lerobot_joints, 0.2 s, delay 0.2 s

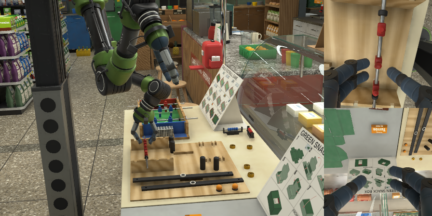R joints 64 27 121 0 -104 -150, 345 -664 1306, 35 2 -94, -6 100 0, 36, tips 0 -27 145, 12 26 147, -12 26 147. L joints -52 9 75 32 -108 55, 273 -120 901, 0 0 -100, -100 2 0, 27, tips 0 23 145, 12 -21 147, -12 -21 147. Torso joints 823. Base. Camera 234 -1723 1559, 7 95 -31, 100 -8 -4
{"right_j1.pos": 64.2, "right_j2.pos": 26.7, "right_j3.pos": 121.1, "right_j4.pos": 0.2, "right_j5.pos": -103.7, "right_j6.pos": -150.1, "right_grip.pos": 28, "right_thumb_x.pos": 0.0, "right_thumb_y.pos": -26.7, "right_thumb_z.pos": 145.3, "right_index_x.pos": 11.5, "right_index_y.pos": 26.0, "right_index_z.pos": 146.6, "right_middle_x.pos": -11.5, "right_middle_y.pos": 26.0, "right_middle_z.pos": 146.6, "left_j1.pos": -52.4, "left_j2.pos": 8.5, "left_j3.pos": 75.2, "left_j4.pos": 31.8, "left_j5.pos": -108.1, "left_j6.pos": 54.8, "left_grip.pos": 21, "left_thumb_x.pos": 0.0, "left_thumb_y.pos": 22.6, "left_thumb_z.pos": 145.5, "left_index_x.pos": 11.5, "left_index_y.pos": -21.4, "left_index_z.pos": 146.5, "left_middle_x.pos": -11.5, "left_middle_y.pos": -21.3, "left_middle_z.pos": 146.8, "t1.pos": 823.0, "forward.pos": 0.0, "left.pos": 0.0, "turn_left.pos": 0.0}

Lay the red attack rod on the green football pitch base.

{"right_j1.pos": 64.3, "right_j2.pos": 26.7, "right_j3.pos": 121.0, "right_j4.pos": 0.3, "right_j5.pos": -103.6, "right_j6.pos": -150.1, "right_grip.pos": 28, "right_thumb_x.pos": 0.0, "right_thumb_y.pos": -27.0, "right_thumb_z.pos": 145.3, "right_index_x.pos": 11.5, "right_index_y.pos": 26.0, "right_index_z.pos": 147.1, "right_middle_x.pos": -11.5, "right_middle_y.pos": 26.0, "right_middle_z.pos": 147.1, "left_j1.pos": -52.4, "left_j2.pos": 8.8, "left_j3.pos": 74.2, "left_j4.pos": 31.8, "left_j5.pos": -107.3, "left_j6.pos": 54.6, "left_grip.pos": 21, "left_thumb_x.pos": 0.0, "left_thumb_y.pos": 23.0, "left_thumb_z.pos": 144.7, "left_index_x.pos": 11.5, "left_index_y.pos": -21.4, "left_index_z.pos": 146.5, "left_middle_x.pos": -11.5, "left_middle_y.pos": -21.1, "left_middle_z.pos": 146.1, "t1.pos": 823.0, "forward.pos": 0.0, "left.pos": 0.0, "turn_left.pos": 0.0}
